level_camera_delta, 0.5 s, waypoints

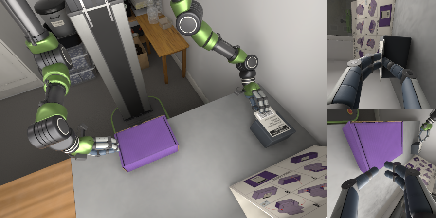R -239 598 233, 67 72 18, 70 -69 18, 13, tips 0 -16 145, 12 14 147, -12 14 146. L 390 674 420, 20 11 -97, -2 99 10, 0, tips 0 7 145, 12 -7 146, -12 -7 146. Base. Camera 753, -7 83 56, 100 8 0

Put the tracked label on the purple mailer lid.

R500500501500500500501t500500500i500501500m500500500 L491442519500500500500t500493497i500506497m500506497 B500500500
